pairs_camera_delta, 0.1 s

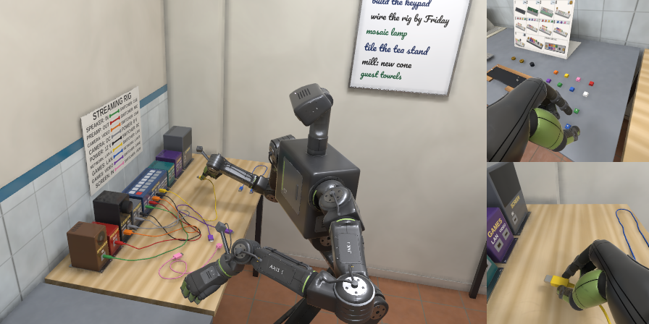R -194 74 2097, -55 60 58, 47 -34 81, 3, tips 15 33 124, 16 58 126, 7 45 63, -10 42 56, -22 42 51. L -146 367 1214, -31 62 72, 83 -20 53, 10, tips 15 -29 124, 15 -65 126, 6 -43 74, -10 -40 66, -21 -39 59. Base. Camera 1826, 4 -91 -42

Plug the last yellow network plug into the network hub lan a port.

R: position x=-30 y=-3 z=+5 rotation rx=-0.3 ry=-5.4 rz=-2.6 grip=-3 thumb thumb_x=+2 thumb_y=+16 thumb_z=-5 index index_x=+3 index_y=-15 index_z=-6 middle middle_x=+0 middle_y=+0 middle_z=+0 ring ring_x=+0 ring_y=+1 ring_z=+0 little little_x=+0 little_y=+0 little_z=+0 | L: position x=+0 y=+0 z=+0 grip=-1 thumb thumb_x=-1 thumb_y=-1 thumb_z=+0 index index_x=+0 index_y=+0 index_z=+0 middle middle_x=+0 middle_y=+1 middle_z=-1 ring ring_x=+0 ring_y=+0 ring_z=-1 little little_x=+0 little_y=+0 little_z=+0 | base forward=+0 left=+0 turn_left=+0.0
